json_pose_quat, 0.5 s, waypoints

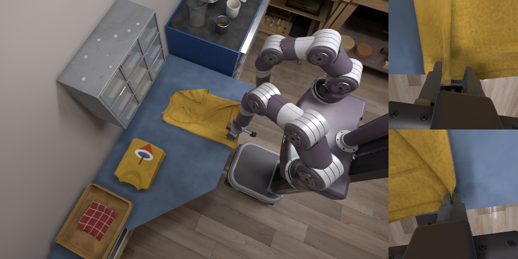R 337 -184 787, 18 1 -98, 4 -100 0, 3. L 344 30 817, 6 -3 -100, -14 -99 2, 35. Base. Camera 381 450 1957, 14 -30 -94, -91 -41 0
{"right": {"position": [0.337, -0.184, 0.787], "rotation": [0.001, -0.996, -0.020, -0.091], "gripper": 0.003}, "left": {"position": [0.344, 0.030, 0.817], "rotation": [0.015, 0.997, -0.072, 0.033], "gripper": 0.035}, "base": [0.000, 0.000, 0.000]}

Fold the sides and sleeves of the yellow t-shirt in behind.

{"right": {"gripper": 0.005}, "left": {"position": [0.353, 0.026, 0.836], "rotation": [0.009, 0.993, -0.115, 0.025], "gripper": 0.038}}
